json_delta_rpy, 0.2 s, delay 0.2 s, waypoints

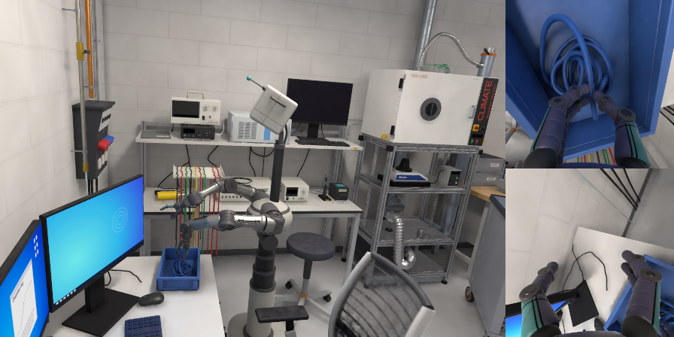R 547 -31 1030, 79 -25 -56, -61 -40 -69, 70, tips 0 -41 96, 8 40 97, -8 40 97. L 468 73 828, 15 -2 -99, 92 -35 15, 2, tips 0 9 98, 8 -5 98, -8 -4 98. Camera 500 1701 1756, -21 -94 -26, -98 20 8

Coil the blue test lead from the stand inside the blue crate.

{"right": {"position": {"x": 0.0, "y": -0.2, "z": 0.0}, "rotation": {"roll": 0.3, "pitch": 0.3, "yaw": 0.0}, "thumb": {"thumb_x": 0.0, "thumb_y": -0.4, "thumb_z": 0.5}, "index": {"index_x": 0.0, "index_y": 0.3, "index_z": 0.0}, "middle": {"middle_x": 0.0, "middle_y": -0.3, "middle_z": 0.2}}, "left": {"position": {"x": 26.0, "y": -1.0, "z": -5.4}, "rotation": {"roll": -3.5, "pitch": -5.9, "yaw": 7.9}, "grip": 0.00, "thumb": {"thumb_x": 0.0, "thumb_y": -22.2, "thumb_z": -11.9}, "index": {"index_x": 0.0, "index_y": 17.3, "index_z": -8.7}, "middle": {"middle_x": 0.0, "middle_y": 15.5, "middle_z": -8.2}}}
